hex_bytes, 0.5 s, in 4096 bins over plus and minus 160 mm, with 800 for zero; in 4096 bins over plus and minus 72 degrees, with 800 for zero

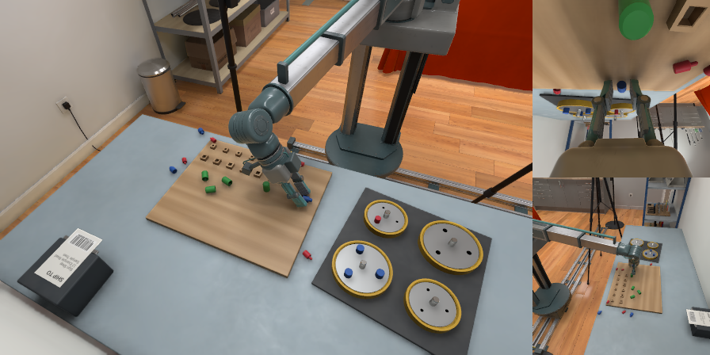R 47 601 462, 47 87 -15, 31 0 95, 28. Base. Camera 633, -5 75 66, 100 7 0

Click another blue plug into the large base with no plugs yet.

81581080A800800800FFF800800800
